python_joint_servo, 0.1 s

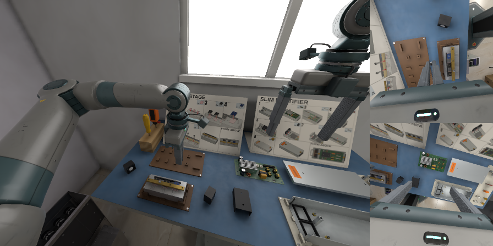R joints 133 49 -101 112 -56 100 -117, 472 -262 272, 0 0 -100, 0 -100 0, 128. L joints 104 30 -89 121 104 -91 -4, 477 84 101, 1 0 -100, -100 10 -1, 8. Torso joints 584. Base. Camera 144 12 482, 84 13 -53, 15 -99 0
right.servo_j([2.327, 0.857, -1.760, 1.951, -0.971, 1.750, -2.039])
right.gripper.move(0.128)
left.servo_j([1.822, 0.515, -1.545, 2.107, 1.820, -1.585, -0.071])
left.gripper.move(0.008)
torso.move(0.584)
base.move(0.000, 0.000, 0.000)

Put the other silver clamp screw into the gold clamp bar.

left.servo_j([1.841, 0.550, -1.522, 2.275, 1.867, -1.567, 0.062])
left.gripper.move(0.000)
